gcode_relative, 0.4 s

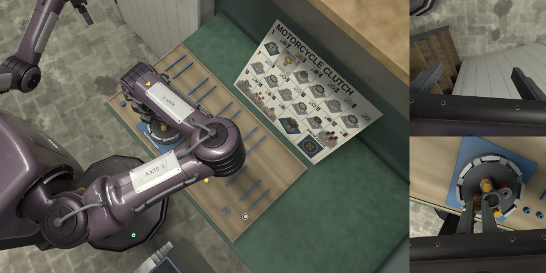R 379 -102 111, 0 0 -100, 27 -96 0, 11. L 545 370 126, 0 0 -100, 50 87 0, 110. Base. Camera 221 -412 1056, 21 15 -97, 60 -80 1

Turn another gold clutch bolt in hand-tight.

T1 G91 G1 X0.4 Y0.7 Z-0.2 A0.2 B-0.1 C-50.2 S0.0
